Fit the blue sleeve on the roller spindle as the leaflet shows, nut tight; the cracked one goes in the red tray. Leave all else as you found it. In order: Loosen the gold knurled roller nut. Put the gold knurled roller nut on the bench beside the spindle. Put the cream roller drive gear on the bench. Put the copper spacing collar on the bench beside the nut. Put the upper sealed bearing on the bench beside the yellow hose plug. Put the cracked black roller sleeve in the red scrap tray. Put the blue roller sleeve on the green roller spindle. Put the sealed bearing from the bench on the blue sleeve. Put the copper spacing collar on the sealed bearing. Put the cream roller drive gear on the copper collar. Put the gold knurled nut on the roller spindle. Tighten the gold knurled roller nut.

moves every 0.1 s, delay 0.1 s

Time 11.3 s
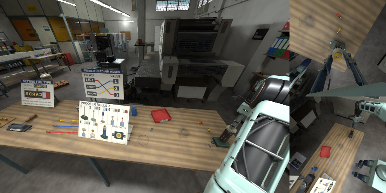C534 R648626353500600499583500555044e584533297

R500499500500500500460
R500499500500500500460
hold
hold
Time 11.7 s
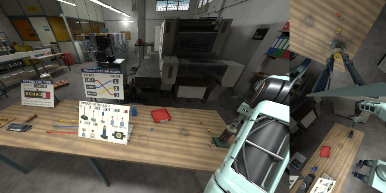C534 R648626353500600499583500555029e584533297

hold
hold
hold
R500500500500488500500
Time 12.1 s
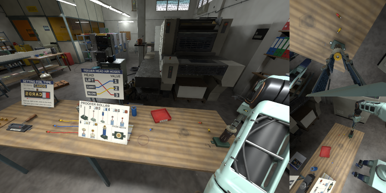C534 R648626353500600499583500555028e584533297

R500500500500475500500
R500500500500470500500
R500500500500468500500
R499500500500460500500
